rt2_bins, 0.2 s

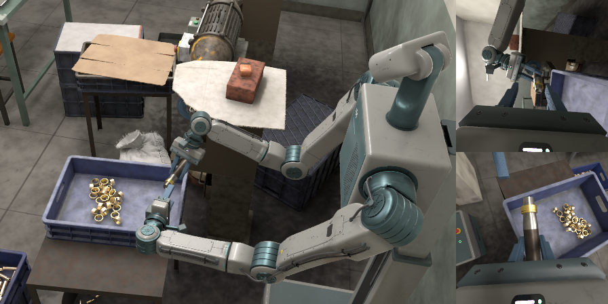R 657 -197 823, 30 38 -88, 94 -26 21, 29. L 647 -53 867, -9 -99 -14, 0 15 -99, 56. Camera 400 993 2103, 5 -72 -69, -99 -15 8

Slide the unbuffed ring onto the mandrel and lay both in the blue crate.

0 155 129 104 127 138 102 255 128 129 128 128 128 128 125
